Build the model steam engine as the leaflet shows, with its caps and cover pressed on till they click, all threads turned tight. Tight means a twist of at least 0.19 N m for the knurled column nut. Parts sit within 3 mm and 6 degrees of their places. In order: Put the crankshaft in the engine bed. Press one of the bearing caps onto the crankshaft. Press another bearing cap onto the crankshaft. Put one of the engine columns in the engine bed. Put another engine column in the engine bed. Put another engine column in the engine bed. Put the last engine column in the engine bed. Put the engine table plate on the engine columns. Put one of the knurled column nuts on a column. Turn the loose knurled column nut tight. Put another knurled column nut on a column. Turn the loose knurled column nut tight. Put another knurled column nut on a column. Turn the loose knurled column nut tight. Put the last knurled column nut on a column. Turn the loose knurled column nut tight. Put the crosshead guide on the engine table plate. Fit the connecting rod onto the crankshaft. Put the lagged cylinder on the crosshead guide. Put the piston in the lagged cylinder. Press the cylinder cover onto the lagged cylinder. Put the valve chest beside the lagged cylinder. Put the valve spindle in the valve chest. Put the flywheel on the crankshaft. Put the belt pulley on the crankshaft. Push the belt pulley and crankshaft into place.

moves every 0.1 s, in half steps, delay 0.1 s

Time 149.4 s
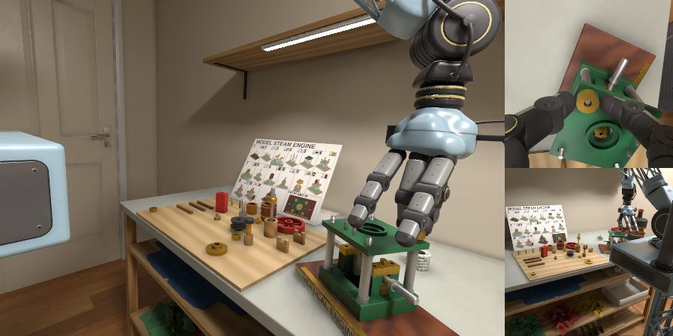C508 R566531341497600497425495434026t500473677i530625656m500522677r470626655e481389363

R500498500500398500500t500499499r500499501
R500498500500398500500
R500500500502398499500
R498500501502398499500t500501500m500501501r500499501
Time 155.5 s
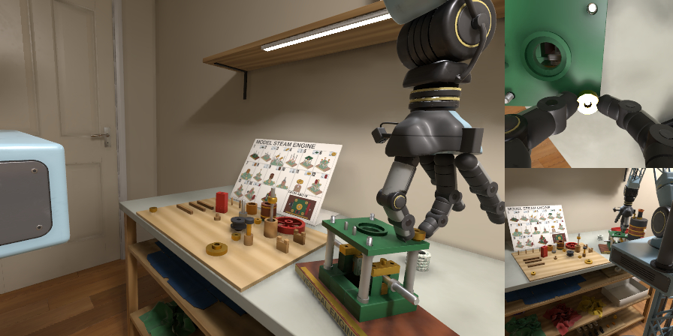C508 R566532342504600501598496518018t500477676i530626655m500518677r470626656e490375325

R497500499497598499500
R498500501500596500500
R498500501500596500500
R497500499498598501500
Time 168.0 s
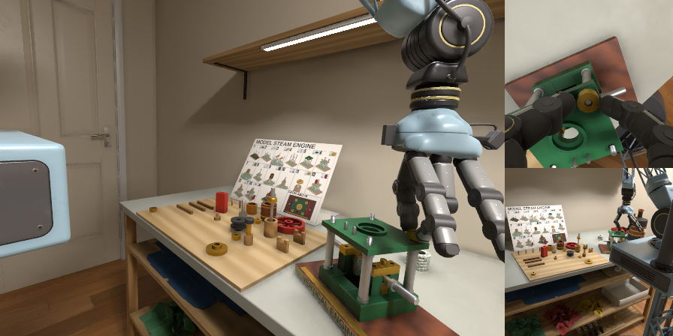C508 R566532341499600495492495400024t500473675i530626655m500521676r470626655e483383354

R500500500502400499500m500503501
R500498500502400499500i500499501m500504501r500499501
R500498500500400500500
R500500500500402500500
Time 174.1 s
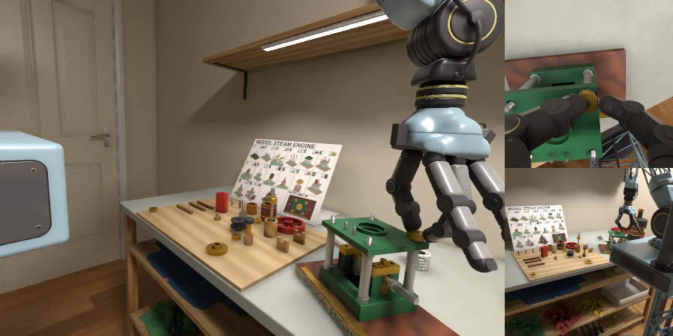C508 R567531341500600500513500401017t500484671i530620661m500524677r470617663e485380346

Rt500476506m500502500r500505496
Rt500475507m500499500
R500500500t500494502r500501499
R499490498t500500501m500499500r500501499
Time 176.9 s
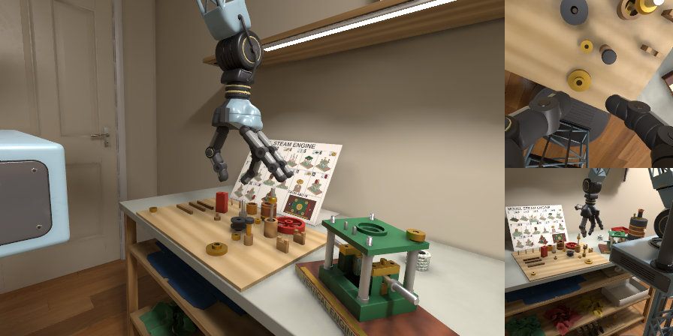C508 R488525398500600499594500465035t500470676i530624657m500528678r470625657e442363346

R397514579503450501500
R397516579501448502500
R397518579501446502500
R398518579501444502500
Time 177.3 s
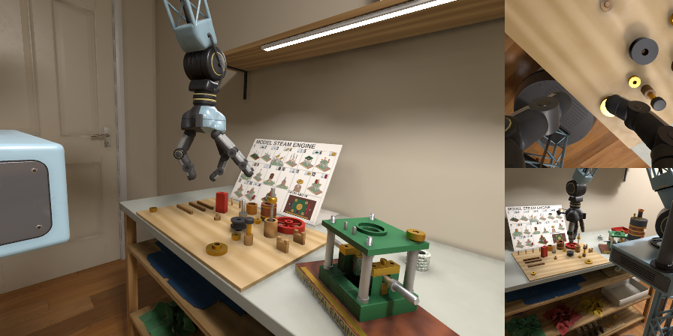C508 R465528416500600499600500503035t500470676i530624657m500528678r470625657e436365353

R398518579503442501500
R399522580503440501500
R399524580501438502500
R401528580500436500500
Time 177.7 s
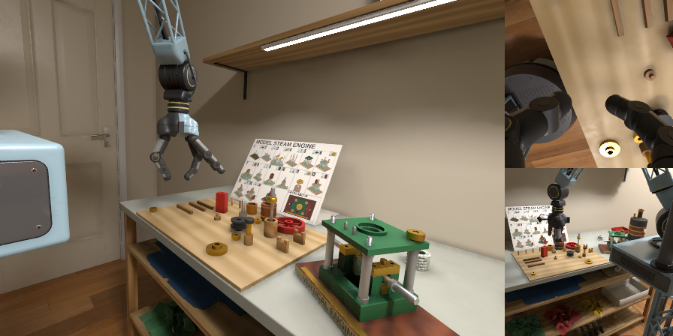C508 R443533433500600500589500546035t500470676i530624657m500528678r470625657e430371362

R404532577503436501500
R414540569501440502500
R429544557501448502500
R452544538503462501500
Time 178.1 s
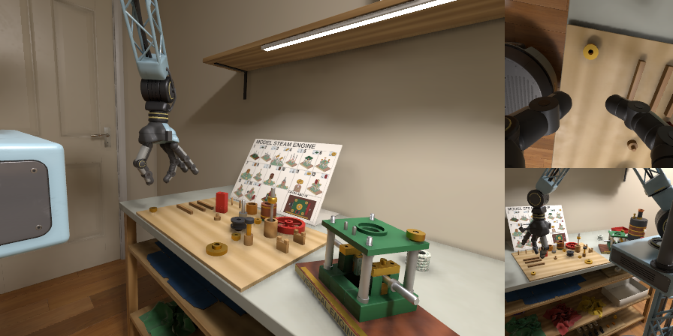C508 R423540448500600498559501581035t500470676i530624657m500528678r470625657e426379375

R475540519503478501500
R494542506
R501542502
R502528499
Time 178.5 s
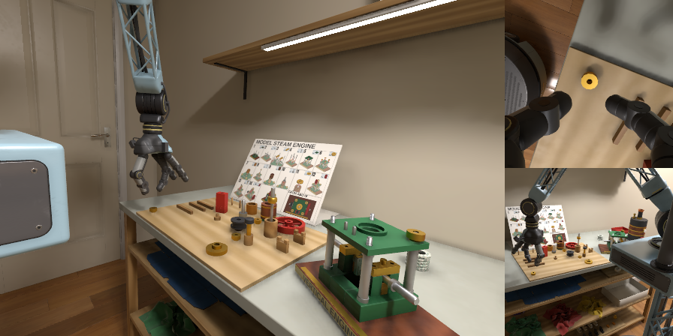C508 R418550453500600499546501589035t500470676i530624657m500528678r470625657e425387383

hold
hold
hold
R500516500
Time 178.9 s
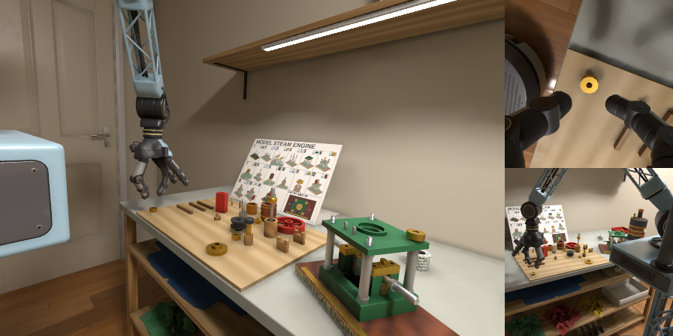C508 R418552452499600499547501588035t500470676i530624657m500528678r470625657e425389385

R500532500
R500544500
R500546500
R502540499
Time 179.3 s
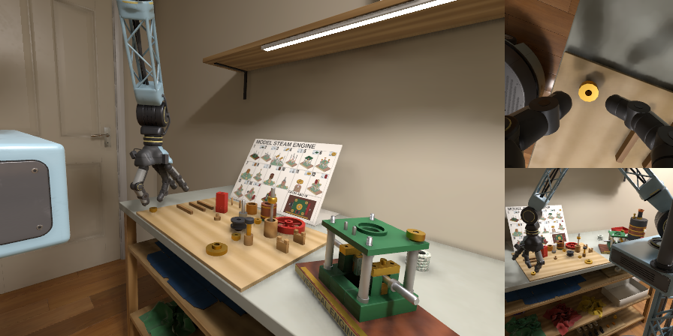C508 R418559452499600499547501588035t500470676i530624657m500528678r470625657e425392389

R502530499
R499514498
R499504498
hold
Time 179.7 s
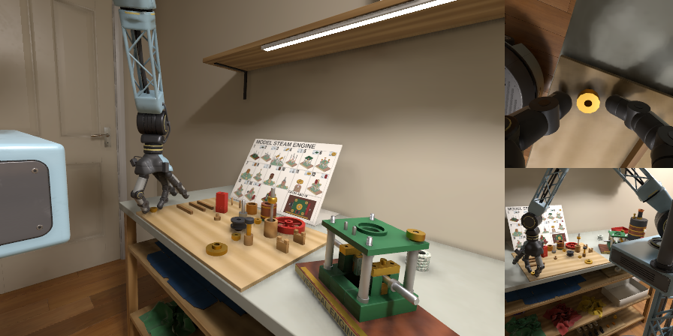C508 R418565452499600499547501588035t500470676i530624657m500528678r470625657e425397392

hold
R500502500500498500500t500501500m500498500
R500506500t500505500m500494500
R500506500
Rt500505500m500495500
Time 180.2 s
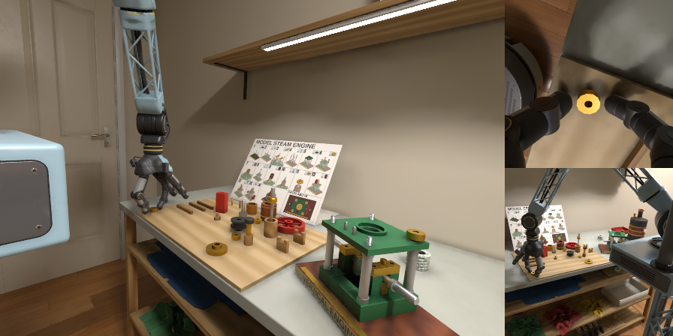C508 R419565453500600500546501589032t500471676i530624657m500526678r470625657e425397392

Rt500505500m500494500
Rt500505500
Rt500505500m500495500
Rt500501500m500498500
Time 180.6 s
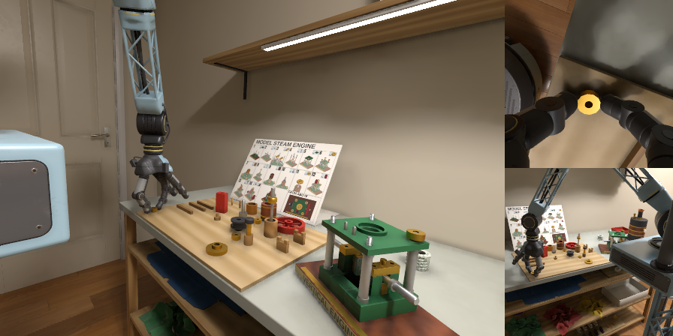C508 R419565453500600500546500589022t500476676i530624657m500522678r470625657e425397392

R499500498t500503499i500498502m500493498r500498502
R499496498t500506497i500493506m500487495r500494505
R499486498t500509497m500484494r500493506
R499478498t500509497i500492506m500486495r500492506
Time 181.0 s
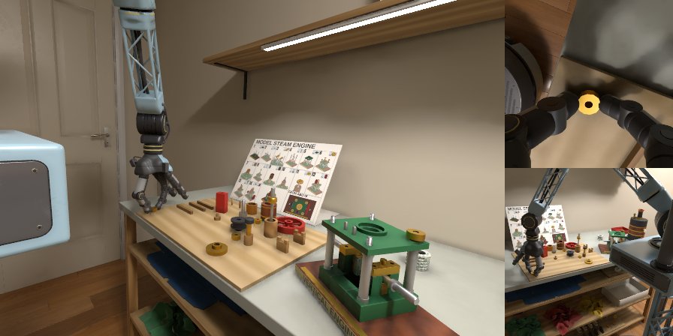C508 R418565452500600499546501589019t500478676i530621661m500520678r470621660e425397392

R500474500i500492506m500486495r500492506
R500478500t500509497i500492506r500492506
R500486500i500492505r500492505
Ri500492505r500492505
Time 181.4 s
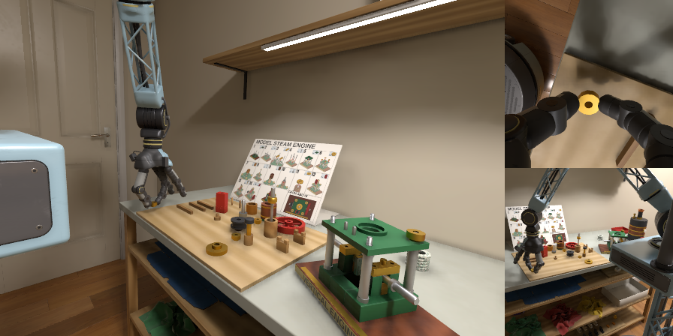C508 R418560452500600499546501589019t500478676i530611668m500520678r470612667e425394390

Ri500492505r500492505
Ri500492505r500492505
R503498497500498500500
R518490485500488500500
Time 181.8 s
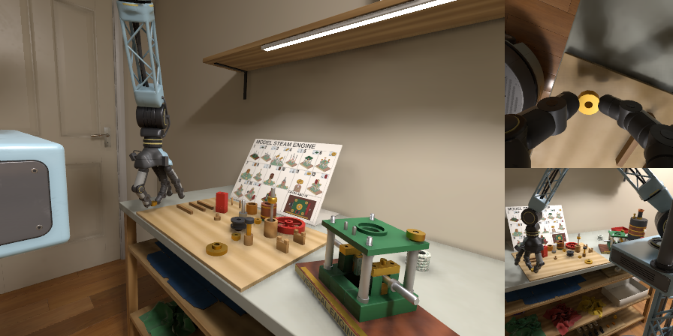C508 R418560452499600499546501589019t500478676i530601674m500520678r470602674e425393389

R535478468500476500500
R560466449500460500500
R577458435500448500500
R581454429500444500500
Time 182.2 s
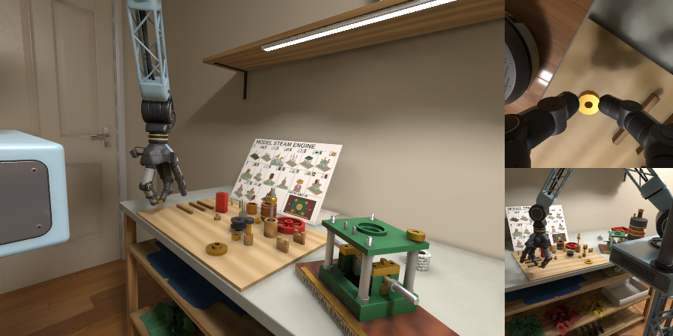C508 R427554444500600499525501597019t500478676i530599675m500520678r470600675e431388384

R581456429500444500500
R580460431500446500500
R577462436498450501500
R575464437498452501500
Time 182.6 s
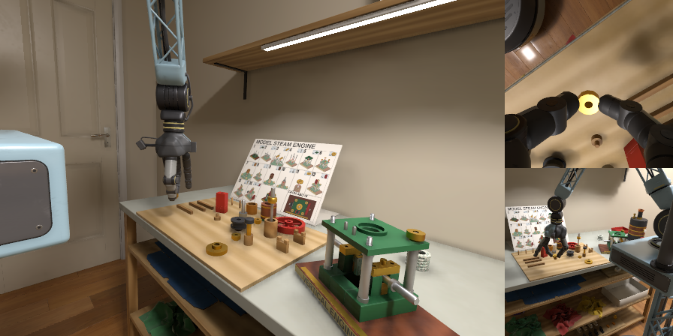C508 R445545429500600501484499599019t500478676i530599675m500520678r470600675e447378370

R572470438498454501500
R570472441500458500500e539474442
R571474443500460500500e532476442
R571478443499460498500
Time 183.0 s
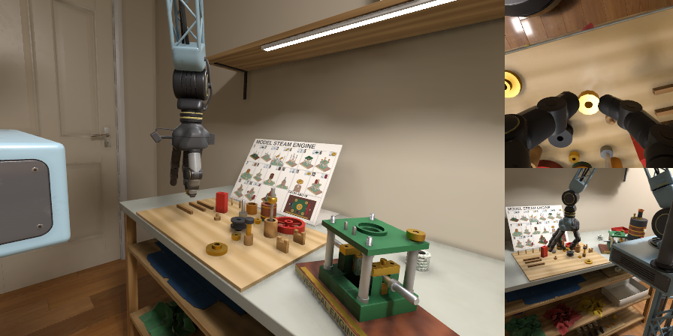C508 R460538417499600501452499588019t500478676i530599675m500520678r470600675e458372356

R573480442497460499500
R572480440498460501500
R570482441500462500500
R568484442500462500500
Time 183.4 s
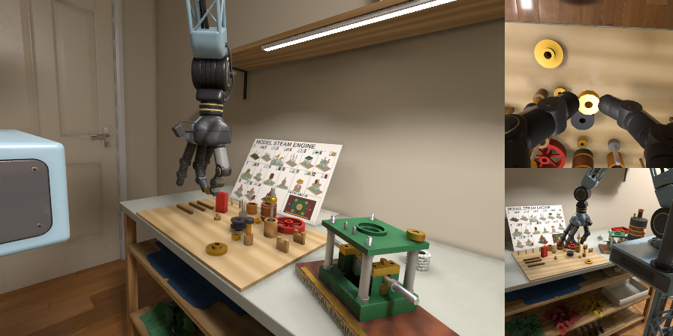C508 R475534404499600501428499570019t500478676i530599675m500520678r470600675e466368343

R567484442500462500500
R568482440498464501500
R566482436498464501500
R565482439500462500500
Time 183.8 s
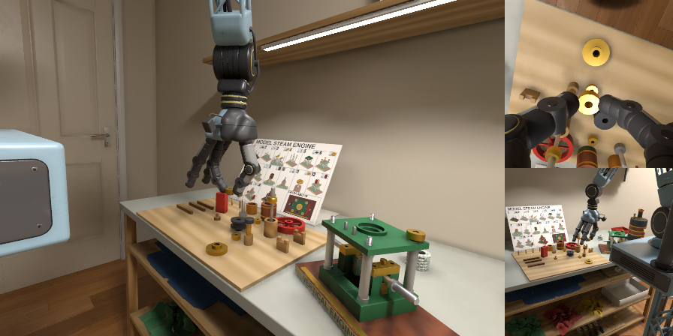C508 R490530391499600500412499547019t500478676i530599675m500520678r470600675e472366329

R565482439500462500500
R565482437499462498500
R565482437499462498500
R563482437500462500500
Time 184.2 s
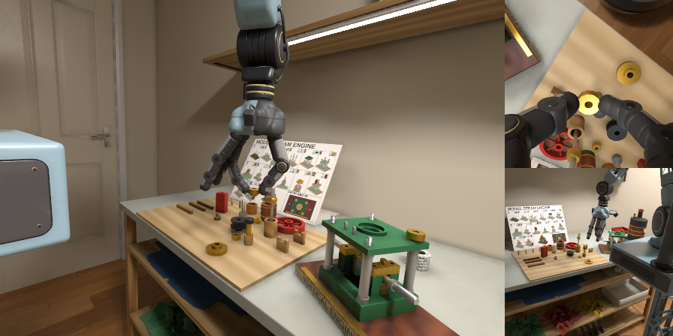C508 R504527378499600500402499520019t500478676i530599675m500520678r470600675e476364316

R563482437498462501500
R564482435498460501500
R565482432500458500500
R568482429500458500500
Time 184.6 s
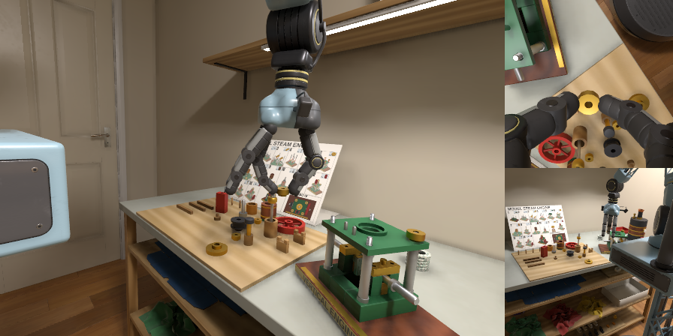C508 R517523364498600500400498490019t500478676i530599675m500520678r470600675e478364303

R573484425500456500500
R575486425500454500500
R578492421498452501500
R576502422497452499500e532524434
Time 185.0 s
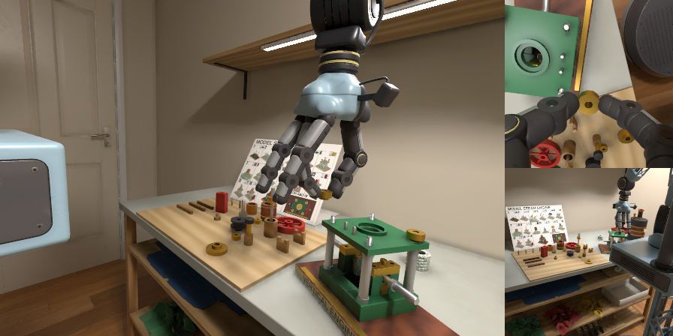C508 R533519348498600500409498458019t500478676i530599675m500520678r470600675e481365289

R561514440499464498500e537530438
R538526459500478500500e543534449
R519534483498490501500e544534463
R507540495e538530482
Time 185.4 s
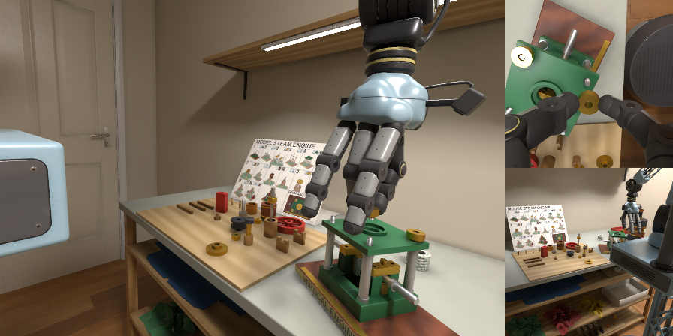C508 R545523336498600499422498438019t500478676i530599675m500520678r470600675e490372276

R500528500499500498500
hold
R498500501
hold
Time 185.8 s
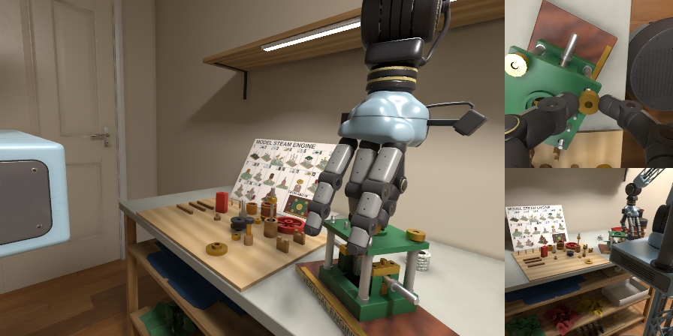C508 R545528336498600499422498437019t500478676i530599675m500520678r470600675e495376274

hold
R498504501
R498510501
R501512502
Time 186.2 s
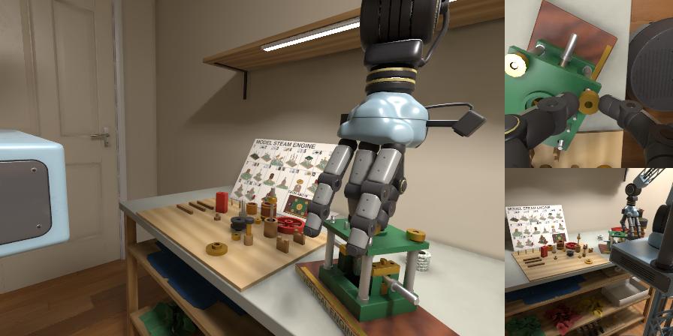C508 R545529336498600499422498437019t500478676i530599675m500520678r470600675e495376274

R500510500
R500506500
R500506500
R500508500
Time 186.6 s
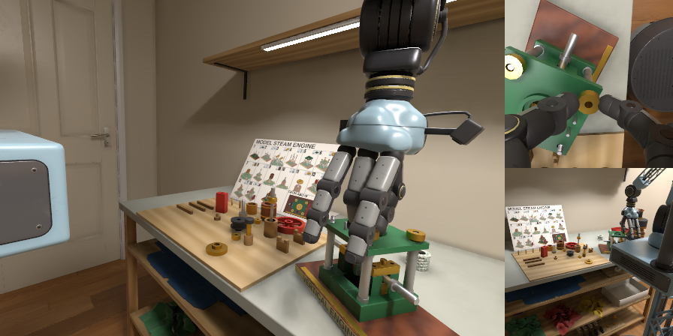C508 R545531336498600499422498438019t500478676i530599675m500520678r470600675e497377274

R500508500
hold
hold
Rt500498501i500504498m500493498r500505497
Ri500507496r500507496
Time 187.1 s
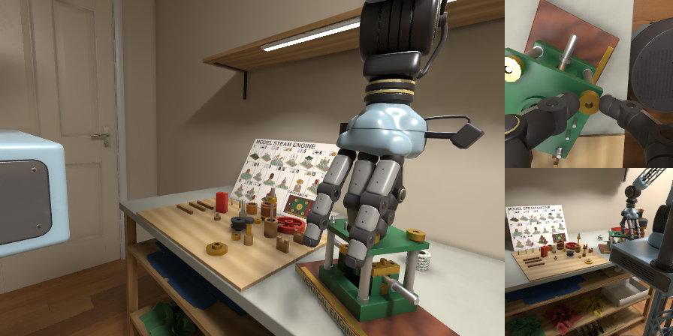C508 R545532336498600499422498438019t500478675i530600675m500520678r470600675e497378275

Rt500497502
R501502502t500499501i500506496r500506496
Rt500501500i500506496r500506496
Rt500504499i500506496r500506496
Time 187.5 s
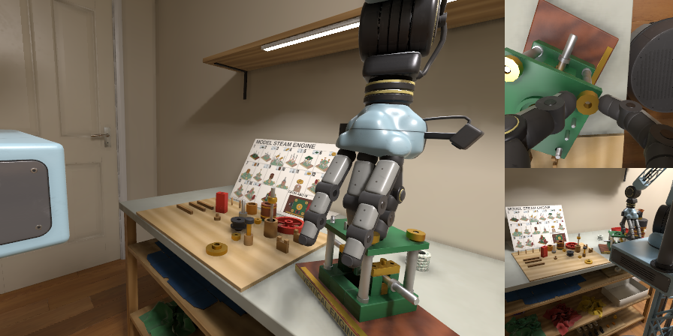C508 R545532336498600498422498438021t500475677i530607670m500519678r470608670e497378275

Rt500506497i500506496r500506496
Rt500506497i500506496r500506496
Rt500506497i500506496r500506495
Rt500506497i500505496r500505496
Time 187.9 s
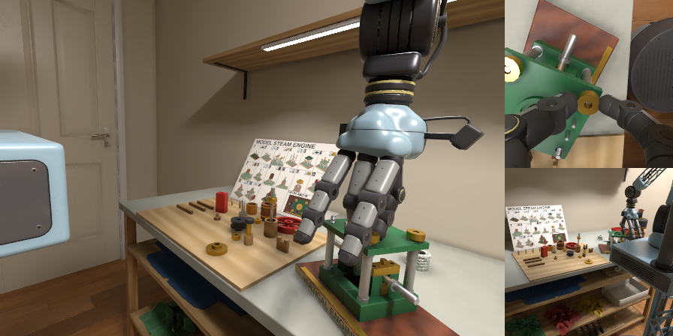C508 R545532336498600498422498438020t500477676i530615665m500520678r470615665e498378275

Ri500502498r500505496
Ri500502498r500506495
R500500500500504500500
R500502500500532500500
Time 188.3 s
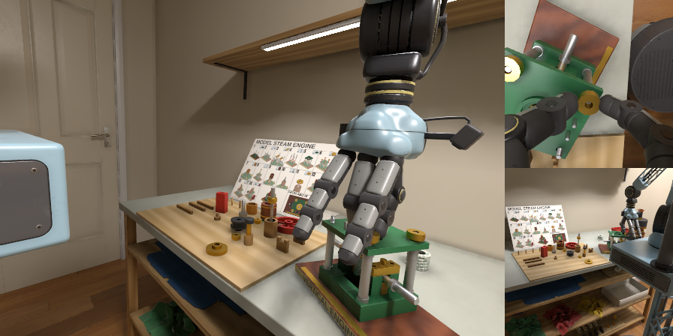C508 R545532336498600498422498438019t500477675i530615665m500520678r470622660e498378275

R500502500501564502500
R500502500501588502500
R500502500501600502500
R500500500500606500500
